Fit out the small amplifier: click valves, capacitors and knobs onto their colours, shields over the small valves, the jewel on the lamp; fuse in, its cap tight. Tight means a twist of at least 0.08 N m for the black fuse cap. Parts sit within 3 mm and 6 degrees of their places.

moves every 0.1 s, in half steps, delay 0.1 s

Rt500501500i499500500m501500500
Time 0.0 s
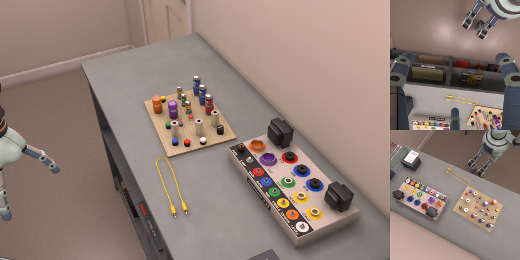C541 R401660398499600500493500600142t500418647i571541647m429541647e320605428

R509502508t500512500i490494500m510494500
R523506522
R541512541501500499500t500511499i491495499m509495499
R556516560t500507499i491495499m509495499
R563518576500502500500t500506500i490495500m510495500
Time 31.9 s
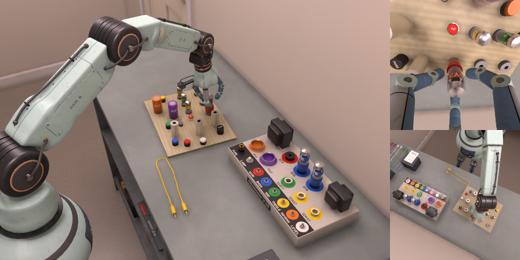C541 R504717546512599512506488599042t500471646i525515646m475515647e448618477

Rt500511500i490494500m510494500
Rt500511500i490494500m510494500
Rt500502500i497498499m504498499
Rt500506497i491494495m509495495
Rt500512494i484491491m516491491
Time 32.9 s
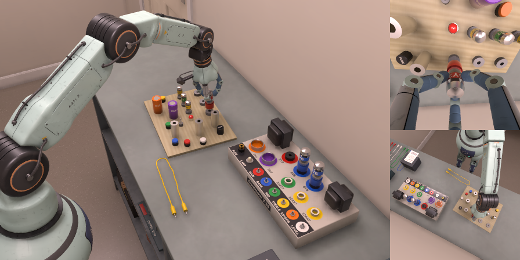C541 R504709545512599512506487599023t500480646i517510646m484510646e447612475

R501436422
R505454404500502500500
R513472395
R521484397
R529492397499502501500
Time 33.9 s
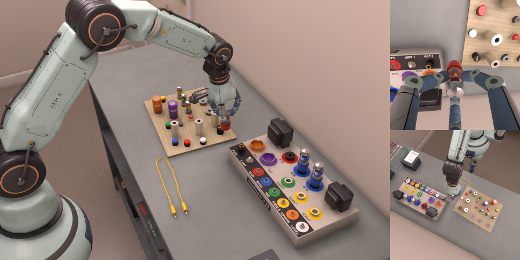C541 R519697496512599512509487599023t500480646i517510646m484509646e447591449

R587502434499502501500
R594504444
R599506454499502499500i484489491
R602506463
R604508471
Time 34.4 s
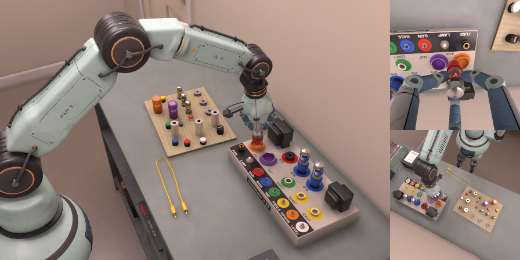C541 R543698481511599511510487599023t500480646i517510646m484509646e460601443

R603512478501502499500
R583518487
R562518491
R534510497
R513504501
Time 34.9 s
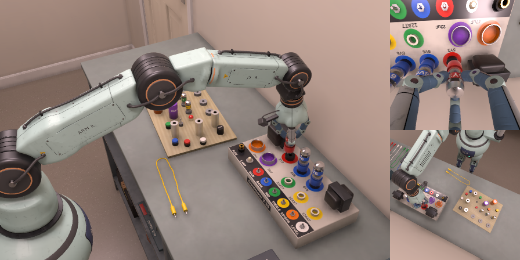C541 R565702476511599512511487599023t500480646i517510646m484509646e476625442

hold
hold
R501506501493500501500
R503514503487500504500
R501520504
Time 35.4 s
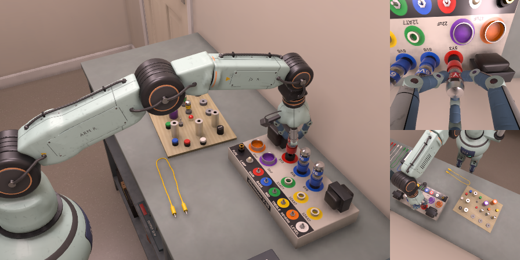C541 R566703476511599508511490599023t500480646i517510646m484509646e477629442

R501518501t500514493m515490492
R499514499
R499516499
R500514500
hold
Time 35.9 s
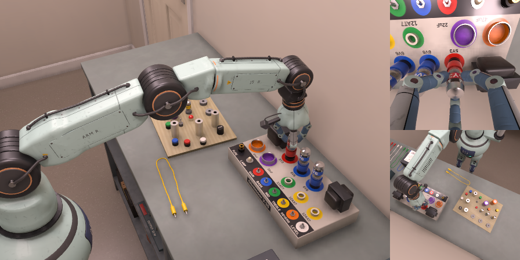C541 R566706477510599506511492599023t500481645i517510645m484510646e478634444

hold
R501510501t500522488i475484483m524484483
R501512501t500530481i466479472m533479472
R501516501m534479472
R500520500t500530481
R501526501
